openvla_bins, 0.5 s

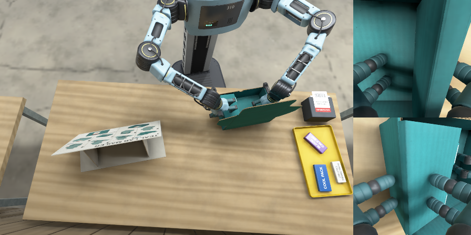R 243 -36 1076, 48 19 86, 86 -31 -41, 42, tips 19 -29 113, 19 29 113, -19 28 112, -19 -29 113. L 461 -52 1147, 2 32 95, 98 -21 5, 63, tips 19 39 122, 19 -41 122, -19 -39 122, -19 39 122. Base. Camera 1857, 0 -32 -95

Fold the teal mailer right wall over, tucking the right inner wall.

127 136 151 121 94 140 73 128 131 127 128 123 126 128 124 127 128 133 126 128 128 128 128 128 128 110 128 128 128 128 130 127 128 128 128 128 128 128 128 128 128
